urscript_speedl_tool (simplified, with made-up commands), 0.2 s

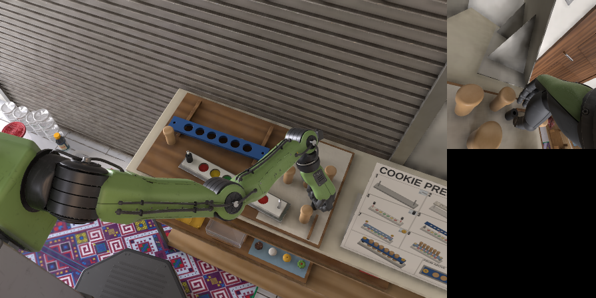R 231 1143 521, -8 99 -6, 63 0 -78, 30, tips 14 25 124, 23 69 126, 6 69 125, -10 40 66. Base. Camera 1210, -4 85 52, 100 4 0

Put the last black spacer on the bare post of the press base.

speedl(in_tool([0.010, 0.003, 0.075, -0.05, -0.01, -0.39]), a=5)
rq_move(177)
set_thumb([0.000, 0.000, 0.000])
set_index([0.000, 0.000, 0.000])
set_middle([0.000, 0.000, 0.000])
set_ring([0.000, 0.000, 0.000])
set_base([0.000, 0.000, 0.00])
